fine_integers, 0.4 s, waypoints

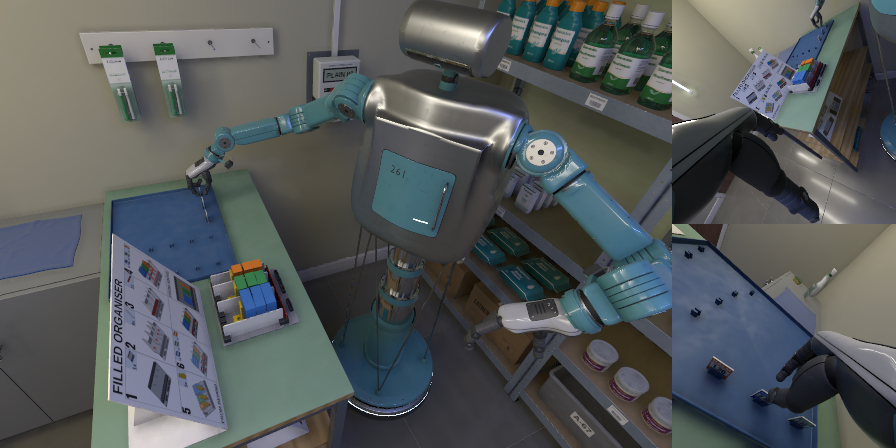R 245 -728 78, 3 -1 -100, 81 -59 3, 5, tips 15 32 124, 16 60 125, 6 44 75. L 400 329 303, 0 0 -100, -42 91 0, 96, tips 15 12 123, 21 -106 124, 4 -106 125. Base. Camera 886 265 857, -66 -41 -63, -57 82 6
24503,-72777,7837,27804,14116,285,472,1519,3229,12404,1583,6043,12516,592,4360,7478,39992,32917,30260,-6812,30657,-33,9600,1519,1199,12309,2116,-10566,12424,409,-10619,12530,0,0,0

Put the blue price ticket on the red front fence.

23984,-73598,7290,27802,13964,237,501,1522,3189,12412,1555,6048,12541,570,4354,7409,40007,32934,30222,-6812,30659,-23,9600,1513,1192,12312,2123,-10561,12426,409,-10614,12531,-5,-6,0
